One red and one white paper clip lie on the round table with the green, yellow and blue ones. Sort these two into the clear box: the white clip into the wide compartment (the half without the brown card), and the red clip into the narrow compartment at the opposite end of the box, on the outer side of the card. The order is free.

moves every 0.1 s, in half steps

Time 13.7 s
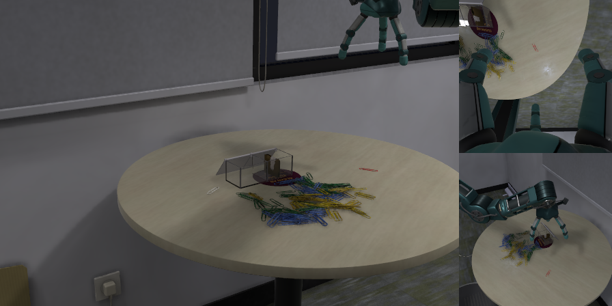C519 R589553594499600508600500510148t500416653i573542653m427542653e603520530

hold
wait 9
R502504496506502501500t500506500i495497500m505497500
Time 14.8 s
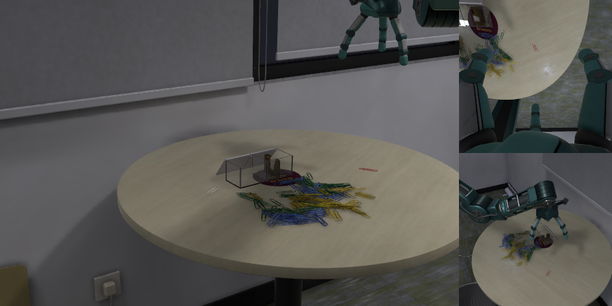C519 R589553594499600508600500510148t500416653i573542653m427542653e603520530

R503508490513504501500t500512500i490494500m510494500
R504510485518506502500t500511500i490494500m510494500
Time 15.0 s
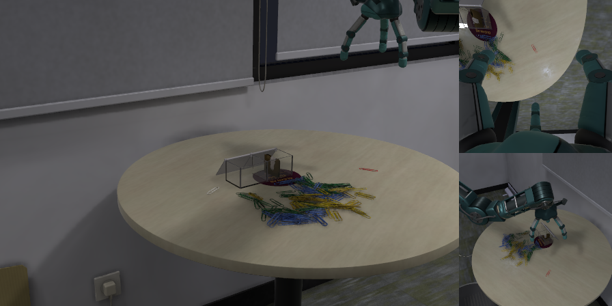C519 R590554594499599512600500508139t500422653i567539653m433539653e603523527

R505512482521508502500t500509500i491495500m509495500
R505514482521508502500t500506500i491495500m509495500
